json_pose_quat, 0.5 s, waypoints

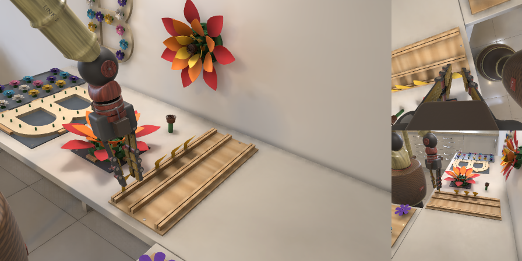R 442 -105 79, 13 -16 -98, -99 2 -13, 26. Base. Camera 53 -737 647, 59 62 -51, 74 -66 6
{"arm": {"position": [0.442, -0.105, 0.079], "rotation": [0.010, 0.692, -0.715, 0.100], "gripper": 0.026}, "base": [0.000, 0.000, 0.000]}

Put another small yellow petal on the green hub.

{"arm": {"position": [0.453, -0.056, 0.176], "rotation": [-0.027, 0.891, -0.441, 0.100], "gripper": 0.025}}
